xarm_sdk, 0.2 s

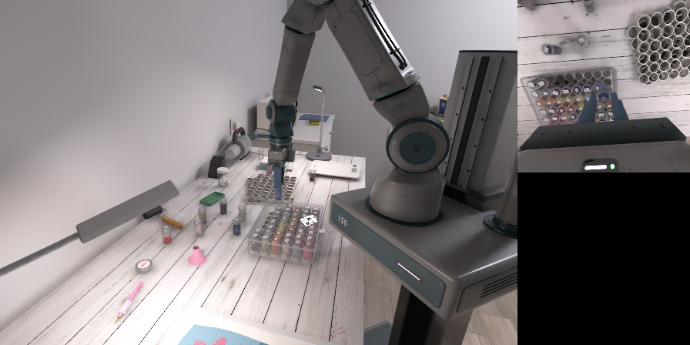R 208 -340 883, 0 0 -100, -64 -77 0, 26. Base. Camera 612 455 1276, -36 -85 -37, -92 39 0
arm.set_servo_cartesian([208.0, -339.8, 883.2, -179.8, 0.0, -40.0])
arm.set_gripper_position(202)
base.move(0.0, 0.0, 0.0)

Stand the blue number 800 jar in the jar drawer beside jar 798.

arm.set_servo_cartesian([197.8, -343.8, 876.0, -179.8, 0.5, -38.9])
arm.set_gripper_position(172)
